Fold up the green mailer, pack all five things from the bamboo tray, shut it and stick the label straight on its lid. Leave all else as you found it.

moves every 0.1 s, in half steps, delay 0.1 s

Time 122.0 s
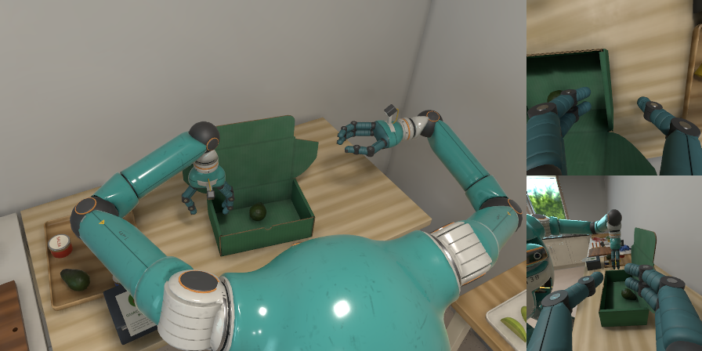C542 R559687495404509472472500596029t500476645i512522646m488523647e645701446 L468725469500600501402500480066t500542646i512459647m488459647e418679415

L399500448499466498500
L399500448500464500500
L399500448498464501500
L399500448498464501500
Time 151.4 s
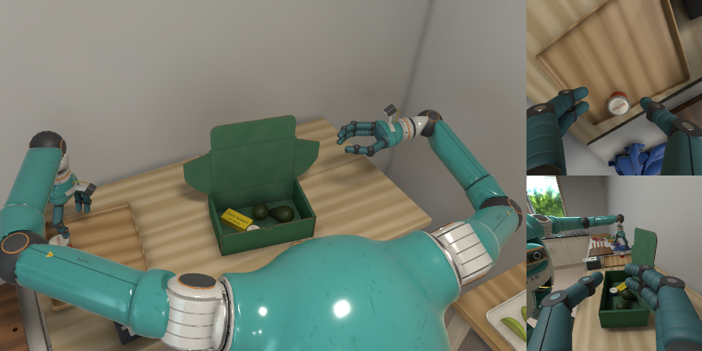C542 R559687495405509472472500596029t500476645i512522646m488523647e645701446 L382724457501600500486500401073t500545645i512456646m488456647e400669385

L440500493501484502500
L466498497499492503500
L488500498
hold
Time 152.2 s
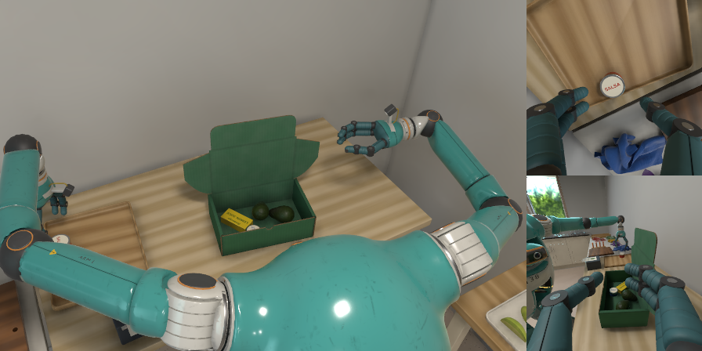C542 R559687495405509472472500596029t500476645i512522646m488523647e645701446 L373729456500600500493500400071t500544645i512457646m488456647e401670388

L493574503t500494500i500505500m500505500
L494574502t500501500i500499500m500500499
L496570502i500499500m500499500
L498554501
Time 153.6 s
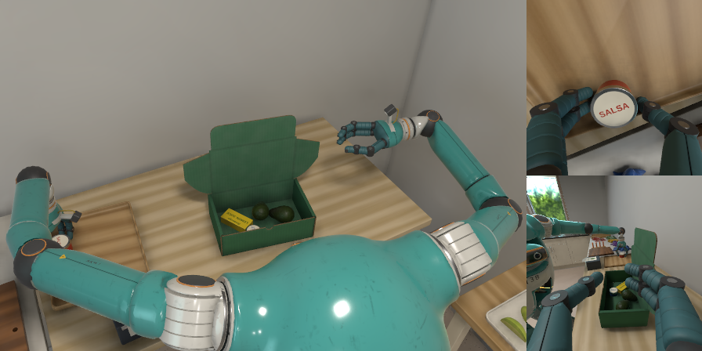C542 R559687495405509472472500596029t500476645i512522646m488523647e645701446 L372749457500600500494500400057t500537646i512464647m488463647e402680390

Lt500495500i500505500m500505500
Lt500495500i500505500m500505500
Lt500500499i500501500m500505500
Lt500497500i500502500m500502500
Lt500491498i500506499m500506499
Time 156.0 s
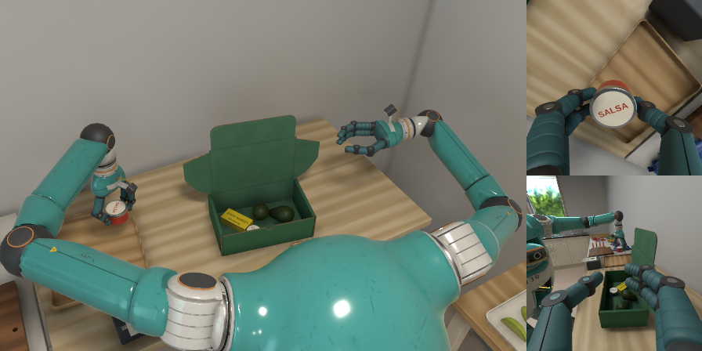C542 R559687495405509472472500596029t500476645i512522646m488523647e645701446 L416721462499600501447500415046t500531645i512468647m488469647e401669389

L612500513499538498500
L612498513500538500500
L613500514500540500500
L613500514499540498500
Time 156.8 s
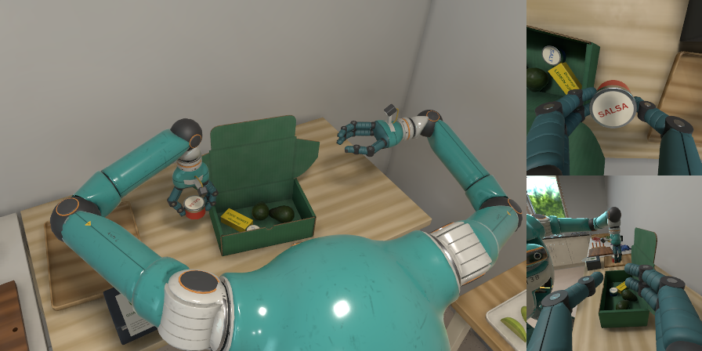C542 R559687495405509472472500596029t500476645i512522646m488523647e645701446 L464721468500600500409500458046t500531645i512468647m488469647e415673413

L612498517502538499500e568500562
L614502516499538498500
L612498517499534498500
L611500515500528500500
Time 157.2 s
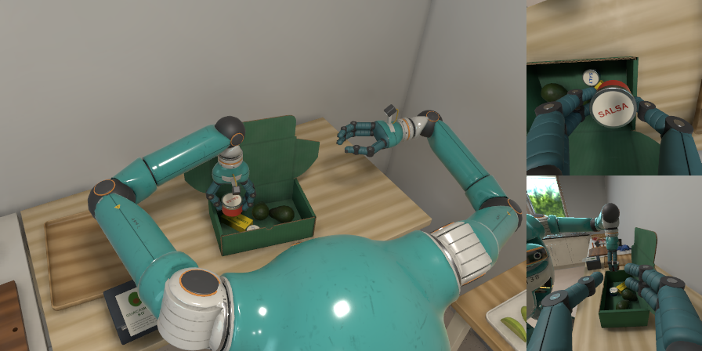C542 R559687495405509472471500596029t500476645i512522646m488523647e645701446 L488721472500600500401500485046t500531645i512468647m488469647e430674426

L609510516
L602524515502504499500
L572558510
L537590506
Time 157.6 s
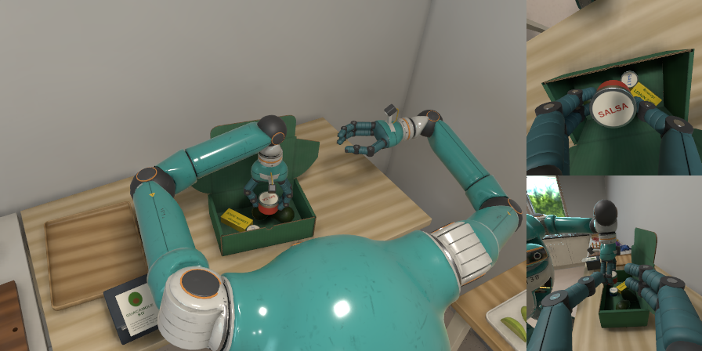C542 R559687495405509472472500596029t500476645i512522646m488523647e645701446 L512723475500600500400500498046t500531645i512468647m488469647e449675436

L512600502
L503590501
L500570500e504530494
L500550500500500500500t500488497i500510498m500510498
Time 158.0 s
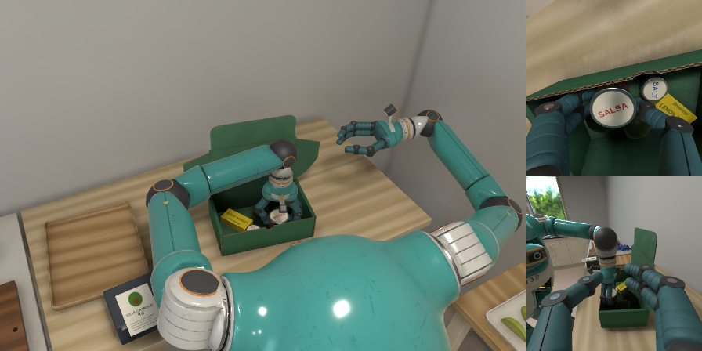C542 R559687495405509472472500596029t500476645i512522646m488523647e645701446 L517745476500600500400500498046t500531645i512468647m488469647e454687436

L498524501t500496499i500504499m500503499
Lt500501500i500499500m500499500
Lt500502500i500498500m500498500
Lt500503500i500497500m500497500
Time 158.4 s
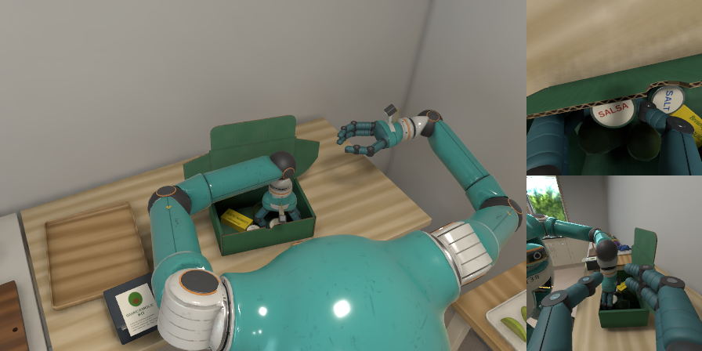C542 R559687495405509472472500596029t500476645i512522646m488523647e645701446 L517750476500600500400500498049t500533645i512467647m488467647e454688435

Lt500503500i500497500m500497500
Lm500497500
Lt500502500i500499500
hold
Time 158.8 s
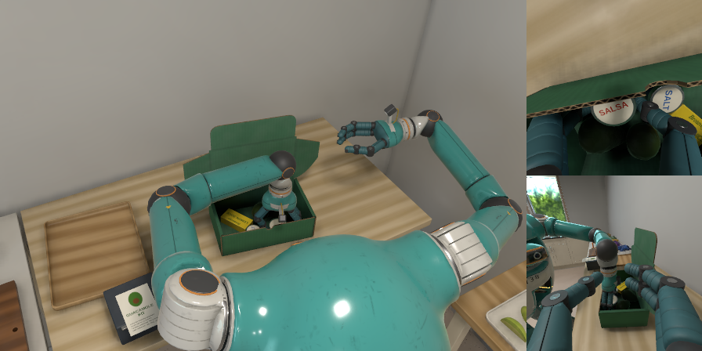C542 R559687495405509472472500596029t500476645i512522646m488523647e645701446 L517749476500600500400500498054t500536645i512464647m488465647e454688435

hold
hold
R487498516499500503500 L500474500
R476496534500500504500 L500442500
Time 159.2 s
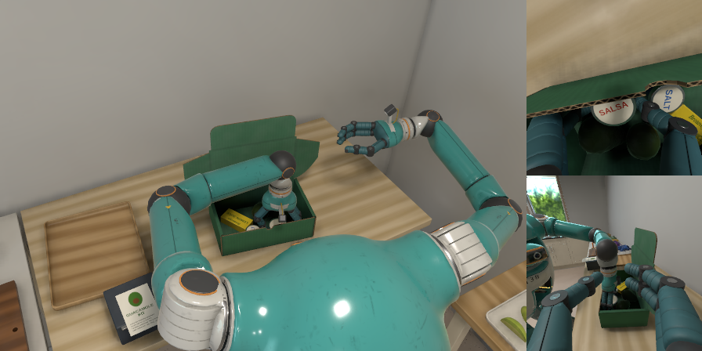C542 R559687495405509472472500596029t500476645i512522646m488523647e645701446 L517749476500600500400500498056t500537645i512464647m488464647e454688435

R465492550498500505500 L500414500
R458492559498500505500 L498404501497498499500t500496500i500504500m500504500
R454492561499500507500 L498406501491490489500t500488500i500512500m500512500
R456492560499500507500 L492418501484478479500t500488500i500512500m500512500
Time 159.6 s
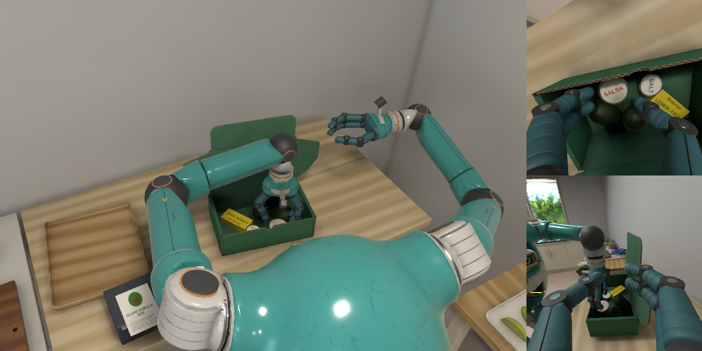C542 R552685504404505471471500596029t500476645i512522646m488523647e635702454 L516733476501600500400501497055t500536645i512465647m488464647e453680437

R463494551498500505500 L483430501478470470500t500496499i500503499m500504499
R473494538497502503500 L474438500474468465500t500485496i500511497m500512497
R485498522 L462446499473466464500t500495499i500504499m500504499
L453452496474466465500t500485495i500512497m500512497e442508471
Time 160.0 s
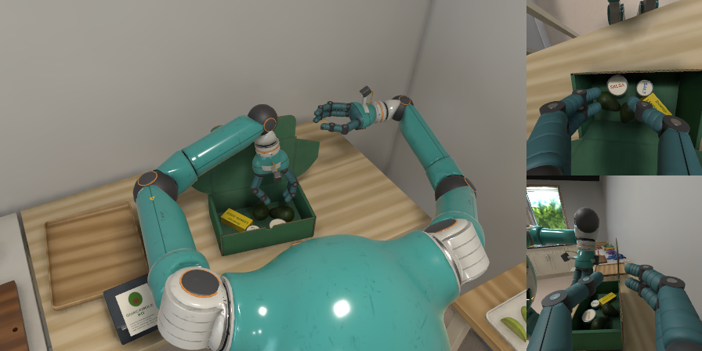C542 R544684515404500471471501596029t500476645i512522646m488523647e622699462 L514717476522597488405519477032t500524644i512475646m488475646e447677435

L444460496474466465500t500505502i500498501m500498501
L439466496473466464500i500497502
L437472495473466464500
L437472495474466465500m500497501
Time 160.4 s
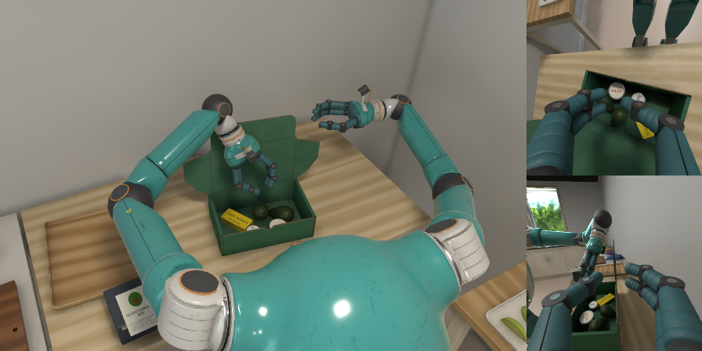C542 R544684516404500472472501596029t500476645i512522646m488523647e621699463 L501707475554582479424536445026t500522645i512479646m488479646e431682425

L437472495474466465500
L439472494474466465500
L438472492474466465500
L437472495474466465500
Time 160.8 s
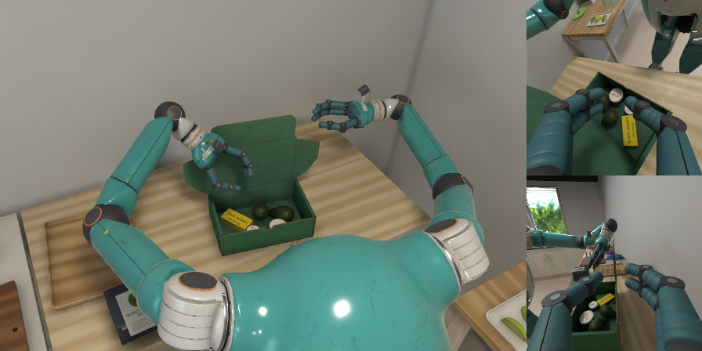C542 R544684516404500472472501596029t500476645i512522646m488523647e621699463 L490701474575564482448539425029t500524645i512478647m488477646e423687418

L437472501473466464500e463520449
L439474505473466464500
L440476513474466465500
L444478522474466465500
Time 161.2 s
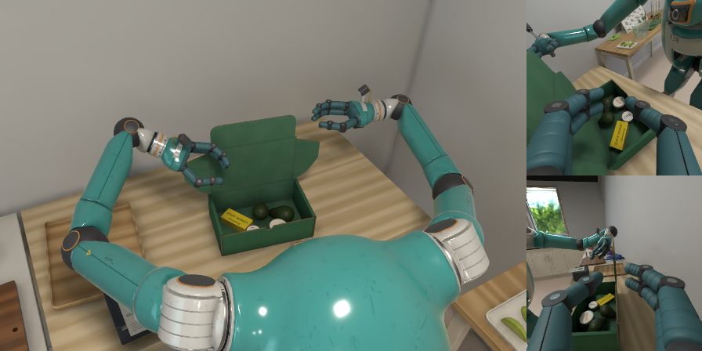C542 R544684516404500472472501596029t500476645i512522646m488523647e621699463 L477694474592539493479533408029t500524645i512478647m488477646e415692407

L447478529474466465500
L450482535474466465500
L452482540473466464500
L455484543476468465500e506532489
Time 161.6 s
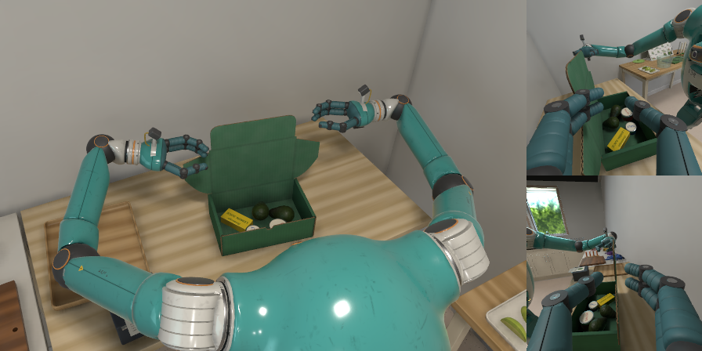C542 R544684516404500472472501596029t500476645i512522646m488523647e621699463 L466689480598515512510515402029t500524645i512478647m488477646e412696400

L459484542483478477500e511518506
L464486537492488491500
L479486522498496496500
hold
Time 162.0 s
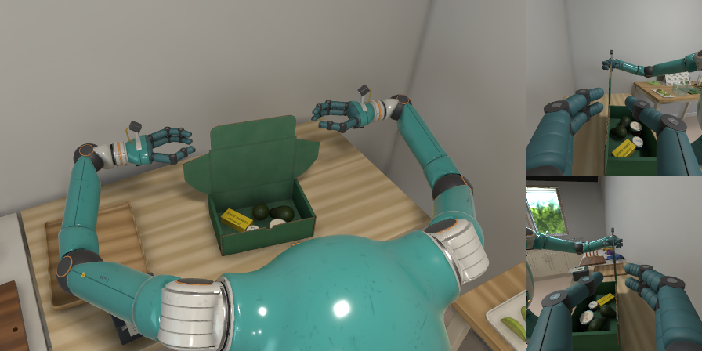C542 R544684516404500472472501596029t500476645i512522646m488523647e621699463 L456684490596500528528499404030t500524645i512478647m488477646e414699402

L500500500
hold
hold
Le492488497
Le486476493
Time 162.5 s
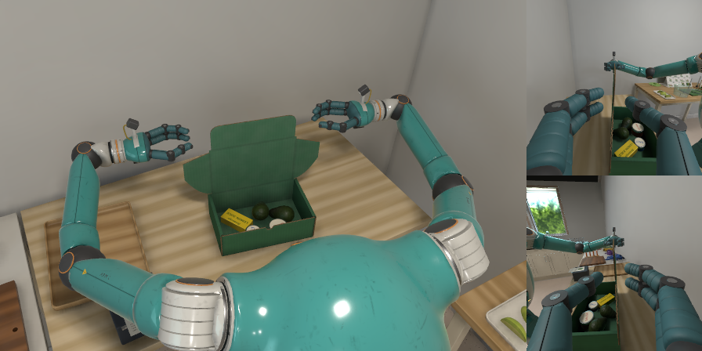C542 R544684516404500472472501596029t500476645i512522646m488523647e621699463 L456684490596500528528499404030t500524645i512478647m488477646e414699402

Le484472494
Le484472494
hold
Le493486499
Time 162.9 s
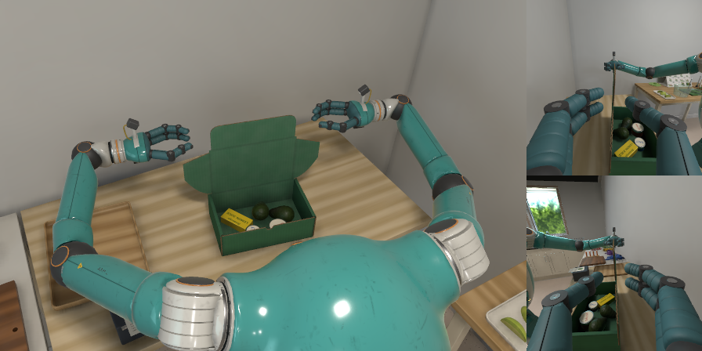C542 R544684516404500472472501596029t500476645i512522646m488523647e621699463 L456685490596500528528499404030t500524645i512478647m488477646e411693401

hold
hold
L500500500
hold
R490500498t500502500i500499500m500499500 L510500502t500496500i500503500m500504500
